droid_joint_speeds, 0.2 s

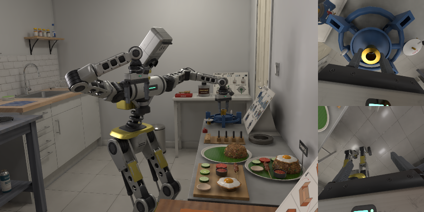R joints 142 70 -105 120 -57 110 -126, 300 -290 325, 0 0 -100, 0 -100 0, 110. L joints 67 108 -79 93 96 -78 -46, 253 608 98, 1 1 -100, -51 -86 -1, 48. Torso joints 376. Base. Camera 1218 -1159 534, -66 73 -19, 75 66 -4

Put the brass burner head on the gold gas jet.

[0.00, 0.00, 0.00, 0.00, 0.00, 0.00, 0.00, 0.00, -0.02, -0.02, -0.05, -0.02, 0.00, 0.07, -0.01, 0.65, 0.000, 0.000, 0.000, 0.00]
